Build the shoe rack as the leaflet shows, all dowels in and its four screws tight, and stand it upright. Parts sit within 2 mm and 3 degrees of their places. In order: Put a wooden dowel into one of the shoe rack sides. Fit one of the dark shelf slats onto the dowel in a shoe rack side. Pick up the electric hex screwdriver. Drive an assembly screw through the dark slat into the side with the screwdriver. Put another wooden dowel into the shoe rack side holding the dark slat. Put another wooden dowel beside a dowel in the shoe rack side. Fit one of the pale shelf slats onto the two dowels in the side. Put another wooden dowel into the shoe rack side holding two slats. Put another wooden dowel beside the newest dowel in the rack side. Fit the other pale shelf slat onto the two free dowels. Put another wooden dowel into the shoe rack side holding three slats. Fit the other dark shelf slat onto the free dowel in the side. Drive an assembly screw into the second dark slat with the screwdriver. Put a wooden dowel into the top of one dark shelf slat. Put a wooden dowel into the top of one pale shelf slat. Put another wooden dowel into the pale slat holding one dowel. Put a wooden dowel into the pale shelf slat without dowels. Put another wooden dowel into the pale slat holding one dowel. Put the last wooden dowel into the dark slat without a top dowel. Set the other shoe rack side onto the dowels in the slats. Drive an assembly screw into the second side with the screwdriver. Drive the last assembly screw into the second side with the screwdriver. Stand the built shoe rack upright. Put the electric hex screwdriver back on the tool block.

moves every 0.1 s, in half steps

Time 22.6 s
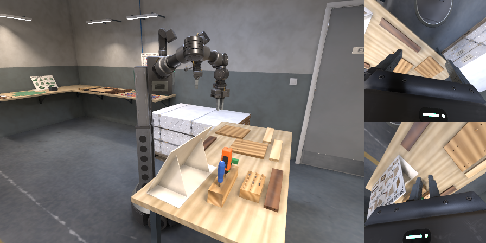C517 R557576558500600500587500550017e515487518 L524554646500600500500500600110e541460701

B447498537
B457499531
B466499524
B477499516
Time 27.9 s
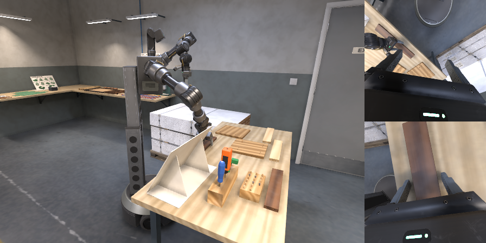C517 R548655606526584548588500453078e514551533 L506555652500600500491500600110e513460710

hold
R500500500500500500460
R498500501500500500460
R498500501500500500460
R500500500500500500460
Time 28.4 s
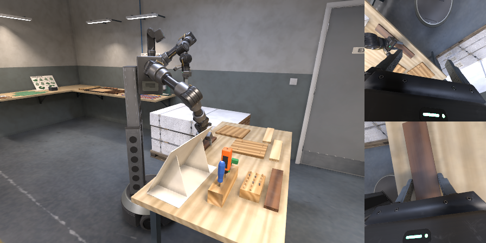C517 R548656606526584548588500453060e514551533 L506555652500600500491500600110e513460710

R500500500500500500490
R500500500500500500490
R500500500500500500490
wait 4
R500492500e506490500
R500482500
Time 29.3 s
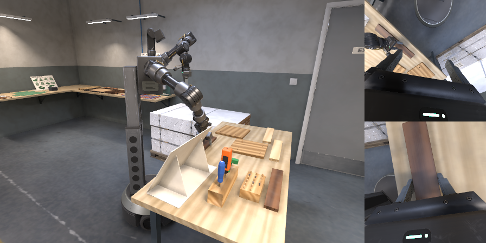C517 R548655606526584548588500453060e514551533 L506555652500600500491500600110e513460710

R501462502
R503446501497498499500
R514434503490492496500
R526430506481484495500
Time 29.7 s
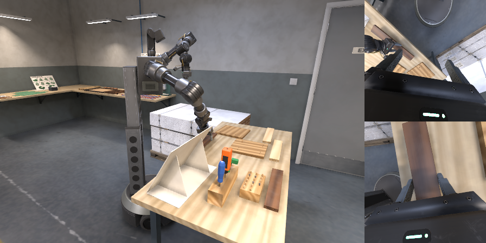C517 R550644606526585545590496456060e515544530 L506554652500600500491500600110e513460710

R541430509471478492500e549436530
R549434510466474490500e561430549
R555436508461472488500
R559436506458470487500
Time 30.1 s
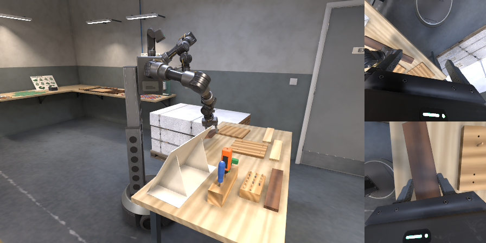C517 R559632608525592528595482475060e525531538 L506555652500600500491500600110e513460710

R562436505458468487500
R564440504458470487500
R564446502458470487500
R562450505458470487500e545440594
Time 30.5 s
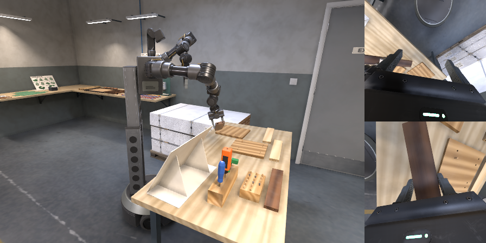C517 R572620608529595508595470503060e535519553 L506555652500600500491500600110e513460710

R564452504457470485500e536454589
R564456504457470485500e530474583
R566462503458470487500e524484579
R566464503456468488500e522484584
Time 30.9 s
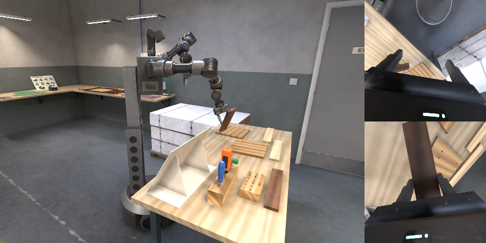C517 R583613609537592490590467528060e542512569 L506555652500600500491500600110e513460710

R566470503457470485500e517494579
R567474505457470485500e512506571
R565478506458470487500e510514567
R565480506458470487500e507510569
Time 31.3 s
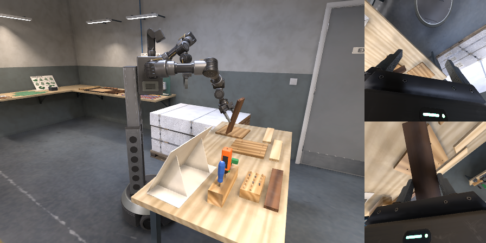C517 R598608609550582471577473558060e545513583 L506555652500600500491500600110e513460710

R563486507457468485500e506522562
R564492508459468484500e503532555 Le502498499
R560496510462470485500e501542545 Le500502500
R558500511462472487500e501546534
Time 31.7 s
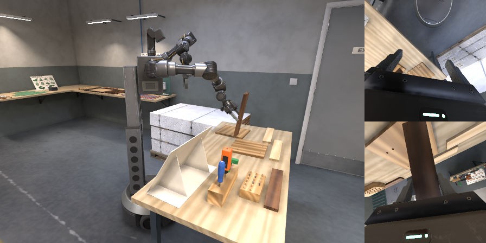C517 R609606610562569463563485576060e545518594 L506555652500600500491500600110e513460710

R549502510468476490500e498544527
R539504510474480489500e497540519
R529504508479484491500e497530514
R519500505485490495500e497524508
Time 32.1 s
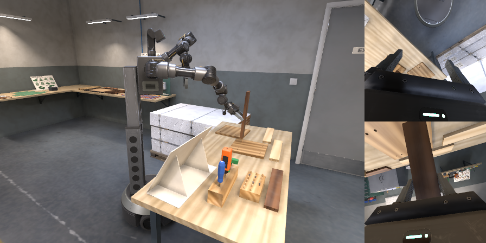C517 R618607612572557460550498587060e545526599 L506554652500600500491500600110e513460710

R512502502492494497500e497516503
R505500502497496497500e499504503
hold
R501498502
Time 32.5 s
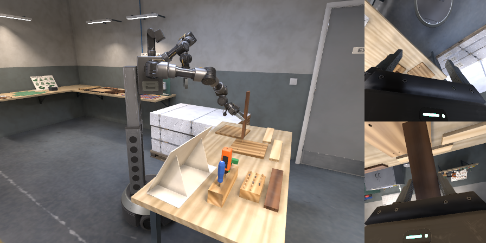C517 R619607613573555460548500588060e545527600 L506555652500600500491500600110e513460710

hold
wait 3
R497504499497500499500
R496510500e497518499
R496514502e498522494
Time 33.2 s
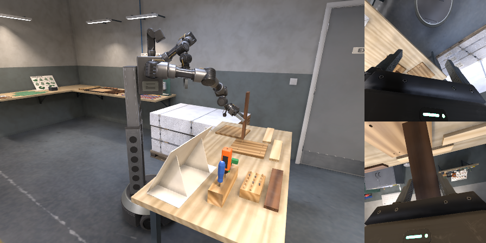C517 R619608612574555460548501588060e545529600 L506555652500600500491500600110e513460710

R498514501e498520490
R498516501
R497518499
R498514501
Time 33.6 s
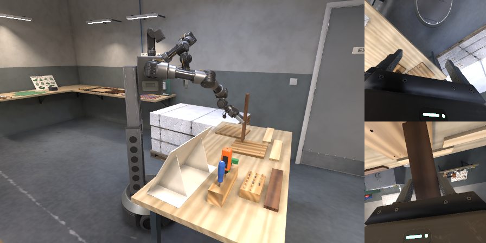C517 R619612613574555460548500588060e544532599 L506555652500600500491500600110e513460710

R498510501
R498510501
R499512498
hold
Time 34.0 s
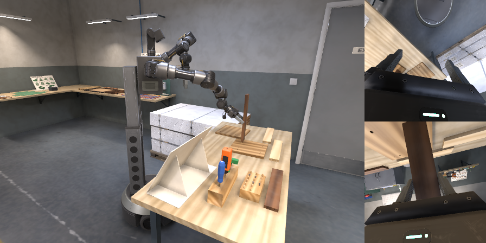C517 R619613613574554460548500588060e544533599 L506554652500600500491500600110e513460710

hold
hold
R500514500
R500520500
R499524498
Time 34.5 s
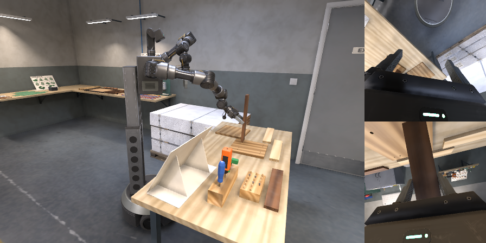C517 R619614613574554460548500588060e544534600 L506554652500600500491500600110e513460710

R499524498
R499526498
R500528500
R499528498
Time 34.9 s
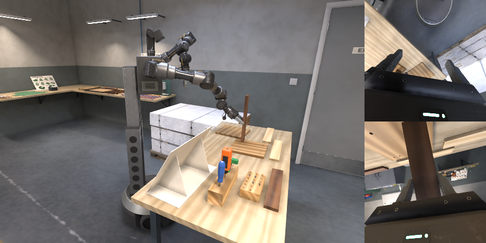C517 R619614613575553459548500588060e543535600 L505554652500600500491500600110e513460710

hold
hold
R499518498 L512500504500498500500
R498512501 L517498510500494500500
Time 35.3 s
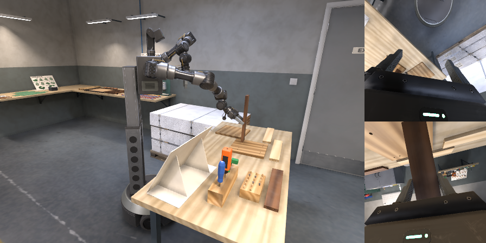C517 R619614613575553460548500588060e543535600 L506554653500600500490500599110e513460710

R500510500 L529496523500486500500
R498508501 L538494534501478502500
R498504501 L552490548500470500500
R498502501502500504518 L563486559500466500500
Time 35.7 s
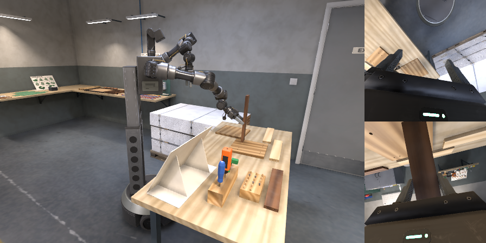C517 R619614612575553460548500588060e544535600 L514553660500600500474500597110e515461717

L575484571500458500500
L579484578500454500500
L584484584500450500500
L584482584500452500500
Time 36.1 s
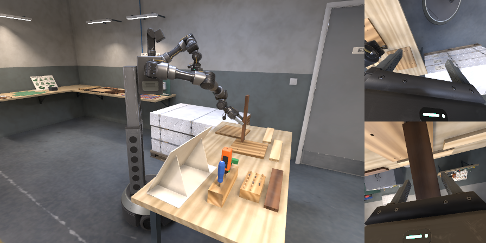C517 R619615613574554460548500588078e544535599 L528550674500600500449500586110e515462732

L584482584500450500500
L583484581502452499500
L576486575501456497500
L565486564501462497500e493500525
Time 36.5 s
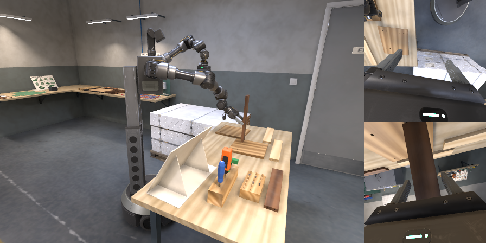C517 R619615613574554460548500588078e544535599 L547546691500600499422500562110e514463743

L551488550500470500500e493496514
R498498501 L539490536502478499500e493492503
R493494503 L525494524502486499500e493488499
R485490506 L517496515501490497500e492488497
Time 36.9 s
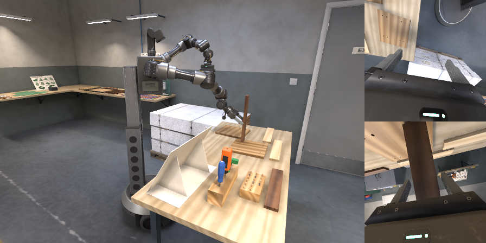C517 R618614613574554460548500588078e544534599 L554545698500600500413500550110e513462745

R473480513 Le495492498
R461470520500498500500
R455452527502492504500
R457438526503486507500
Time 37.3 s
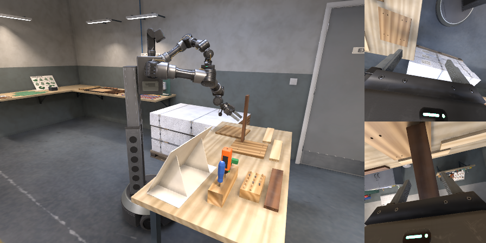C517 R610607617574556463544500590078e544530597 L555545699500600500413500549110e512461744

R462420518505474511500 L500500500
R463410504505462513500e499404403
R456404492506456508500e488400382
R443400489503452503500e473406371
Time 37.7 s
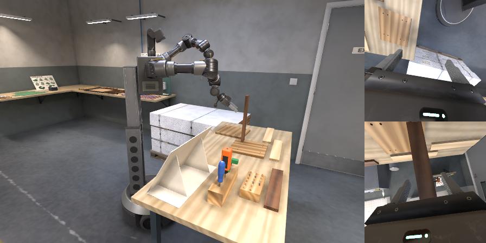C517 R602589618578561485520499598078e544513581 L555545699500600500413500549110e512461744

R435404490501452497500e464424374
R434408492500454494500e456436382
R438420497499460492500e455450400
R449432502499468492500
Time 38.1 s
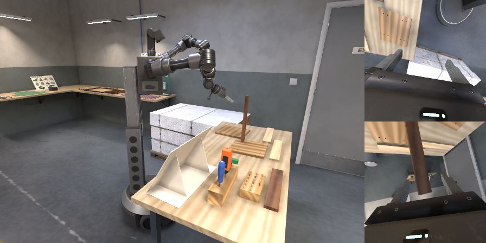C517 R590572617581557508491499600078e536500558 L554545699501600500413500549110e512461744

R461450505500476494500
R473464507500482494500
R483480505500490496500
R491488504499494498500
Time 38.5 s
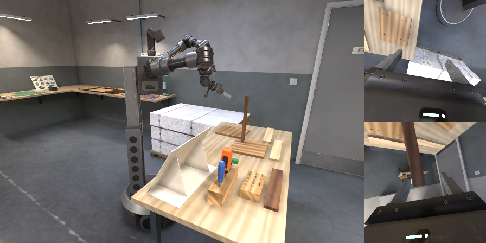C517 R585565618582554516481500598078e532497550 L555545699501600500413500549110e512461744

R496494502
hold
hold
hold
B502500497
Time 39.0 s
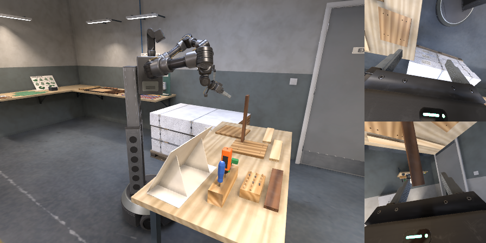C517 R584565618582555517480500598078e531497549 L555545699501600500413501549110e512461744

B510500487
B520500473
R506504498 L507502497 B531499458
R508506494 B540498445
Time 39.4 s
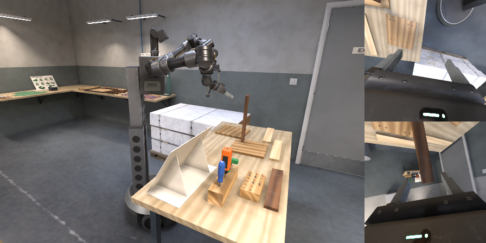C517 R589564605583554509489501599078e531497543 L567544689501600499417501556110e525461739

L510504492 B548497435
R505504491 L507502491501500502500 B552497431
B557496425
B557496424
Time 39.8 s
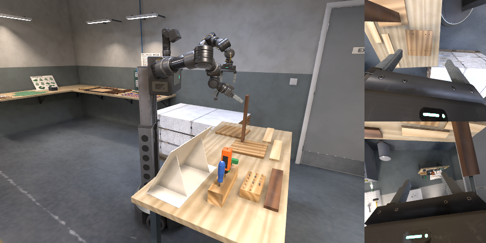C517 R598565571583555492510501600078e528497524 L594545657500600500431500572110e562461717

B557496425
B553496430
B549496436
B541497447
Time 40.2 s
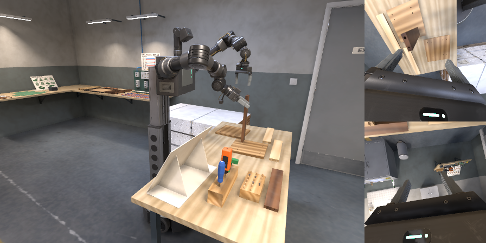C517 R599565541580555476528500596078e519497505 L611545626500600500445500584110e594461687

R494496502499500498500 B533498460
B523499472
R497496508 L496498510 B511499486
R500496511 L496498512
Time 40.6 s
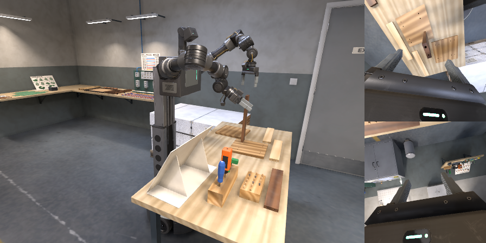C517 R598565526578555469536500593078e516497498 L618545610500600500453500588110e606461671

R497494510
hold
hold
R502504495
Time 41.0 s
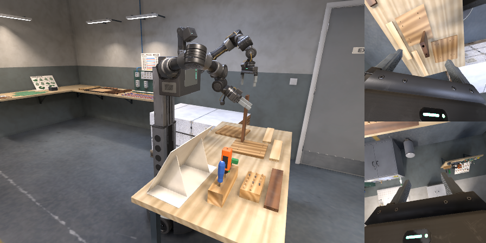C517 R598564527578554469536501593078e516497498 L617544612500600500453500588110e606461672

hold
hold
hold
hold
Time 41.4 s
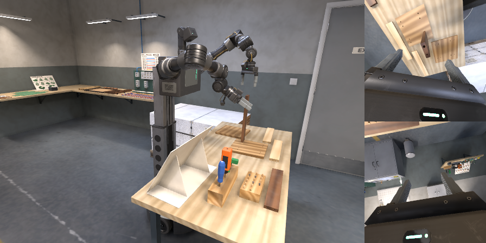C517 R598565527578554469536501593078e516497498 L617545611500600500453500588110e606461672

hold
L501502497500500500460 B500500500
L500508496500500500460
L498516496500500500460
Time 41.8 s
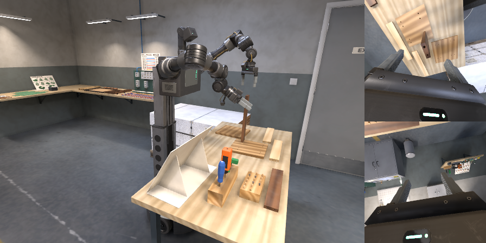C517 R598565527578554469537500593078e516497498 L617545611500600500453500588104e607461672

L496528495500500500460
L498536494500500500460
L497534493500502500460
L499528492500502500460
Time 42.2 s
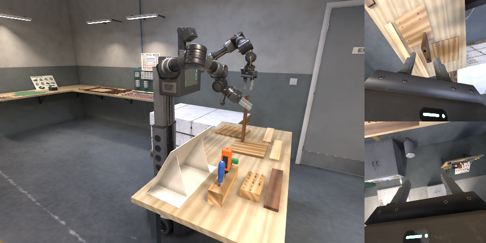C517 R598565527578554469536501593078e516497498 L617552609500600500454500589039e609465670

L498524494500500500460
L498518496500500500468
L499510498
hold
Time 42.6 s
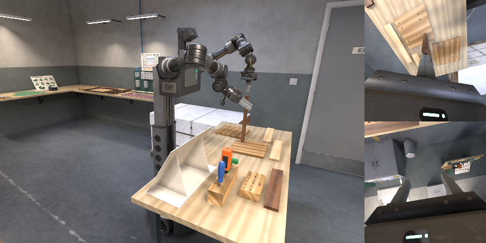C517 R598565527578554469536500593078e516497498 L616555608500600500454500589000e610467668

hold
hold
L498506501
L498516501
L498524501
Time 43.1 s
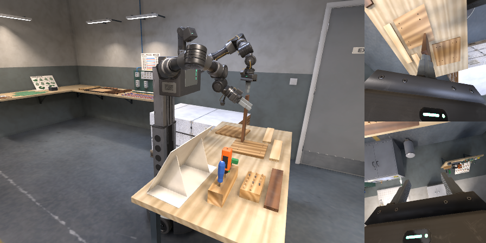C517 R598565527578554469536500593078e516497498 L616557608500600500454500589000e610468668

L501528502
L501530502
L498528501
L498524501
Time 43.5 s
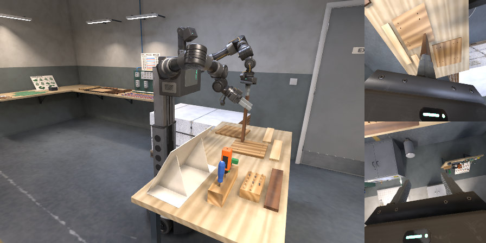C517 R598565527578554469536501593078e516497498 L616562609500600500454500589000e612471668

L498528501
L501546502
L503562501
L504560500
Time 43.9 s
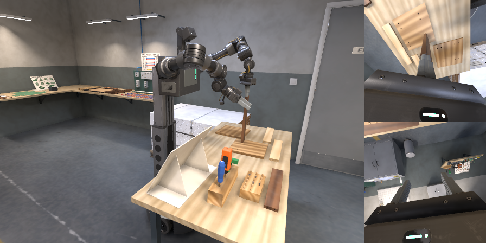C517 R597564527578554469536501593078e516497498 L616563609501600499454502589000e613472667

L507504497501500502510
L509504496501500502505
hold
hold
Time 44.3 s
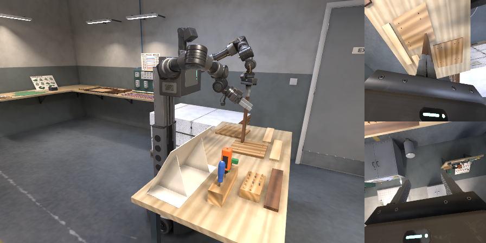C517 R598565527578554469536500593078e516497498 L617563608500600499454501589000e612472667

hold
hold
hold
R502504495502502499486 L504498498
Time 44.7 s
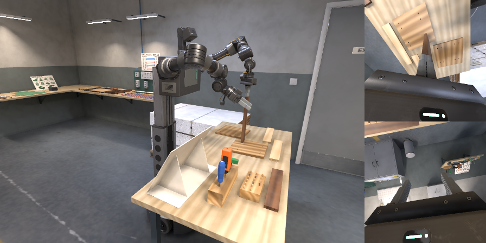C517 R598565527578554469537500593078e516497498 L617563608501600499454501589000e612472667

R498504490504506498500 L501490502
R493504483507510497500 L499482503
R488502475513516495500 L497476503
R481506465519522494500 L497476503
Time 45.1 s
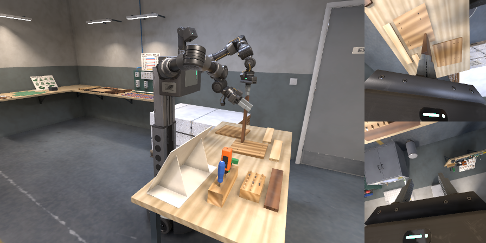C517 R596565523577554466544493589064e514498497 L616560609501600499454501589000e612471668

R479510454523528493500 L499480503
R479514448529532490500 L501486502
R476514447530536490500 L501490502
R474514446532538489500
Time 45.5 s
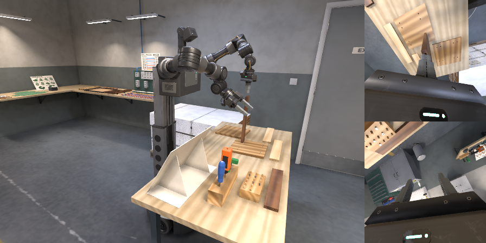C517 R592568513572557460562474574064e509500494 L616557609501600499454501589000e611469669

R474514448534538488500e471506486
R475516450534538488500e469506487 L498500501
R474516452534540488500e472504490
R472518453535540490500
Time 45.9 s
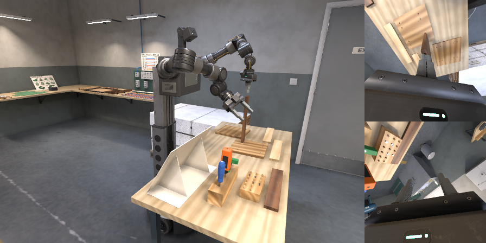C517 R587571504567560456574455550064e503502491 L616557609501600499454501589000e611469669

R475518456535540490500
R475518460534540488500
R476518462534540488500
R474518463534540488500
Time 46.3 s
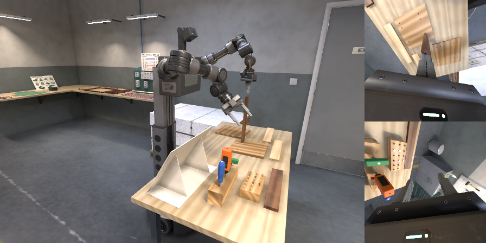C517 R582574496559566454579441516064e497504489 L616557609501600499454501589000e611469669

R475518465535540490500
R476518467533540491500
R479516470532540489500
R477516470532540489500e485504495
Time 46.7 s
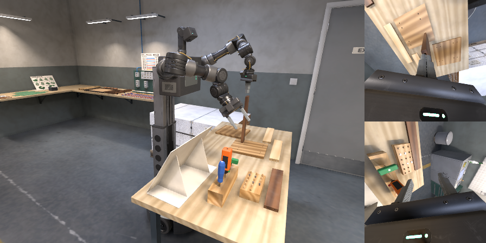C517 R577578488551574455572435475064e493506488 L616557609501600499454501589000e611469669

R476518473532540489500e483500496
R477518475530542490500e486502497
R477518475530542490500
R477518475530542490500
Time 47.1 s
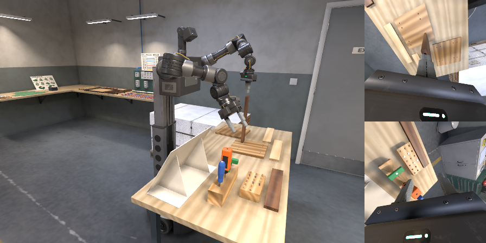C517 R572582483544579458555439443064e490507487 L616557609501600499454501589000e611469669

R478518477530542490500
R478516479530544490500
R479516480530544488500
R478516479528542489500
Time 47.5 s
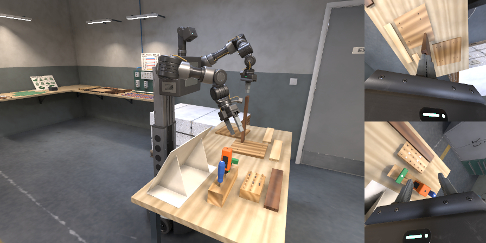C517 R568586479538585463529451418064e486509487 L616557609501600499454501589000e611469669

R476518479530544488500
R479516480530544488500
R479516480528544489500
R479516480527542487500
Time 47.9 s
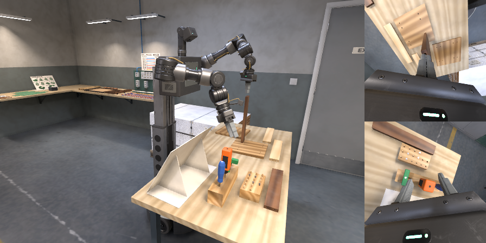C517 R564589474535588469498467406064e482512486 L616557609501600499454501589000e611469669

R479516480527542487500e473506498
R479516480527542487500
R480512482527540487500
R482512483525536488500
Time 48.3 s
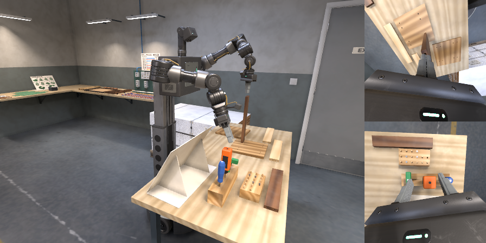C517 R560592471535590475472484405064e477513485 L616557609501600499454501589000e611469669

R483510485520530490500
R489506489514524492500
R493506492510518494500
R496504495509510496500
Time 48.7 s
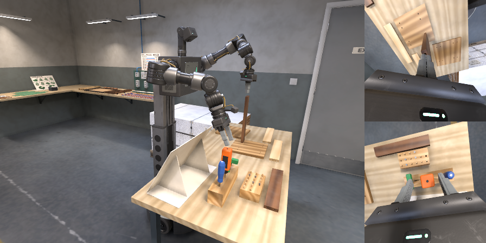C517 R557594468537591479454498411064e473515485 L616557609501600499454501589000e611469669

R497502497506506498500
hold
hold
hold
R500508500500502500500
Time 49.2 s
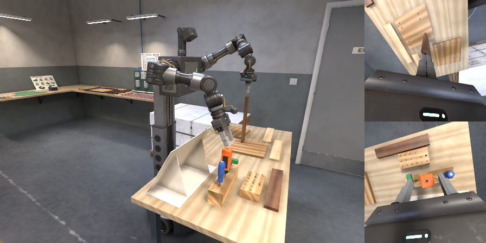C517 R557594468537591480453500412064e472516485 L616557609501600499454501589000e611469669

R502518499
R504532498500504500500
R505546496500504500500
R504560498
